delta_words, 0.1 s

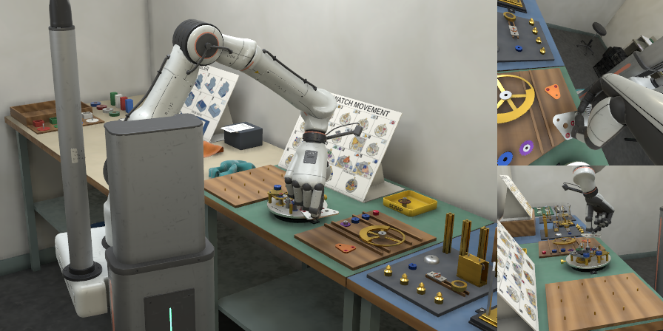R 185 794 1831, 5 99 14, -29 15 -95, 0, tips 24 51 155, 27 79 157, 9 62 90, -14 59 81, -31 59 73. Base. Camera 872, 0 34 94, 100 0 0

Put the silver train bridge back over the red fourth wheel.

R left 15 up 23 away 47 cw 3 tipleft 1t501509495i501491496m500500499r500502499l500500500 B500500500
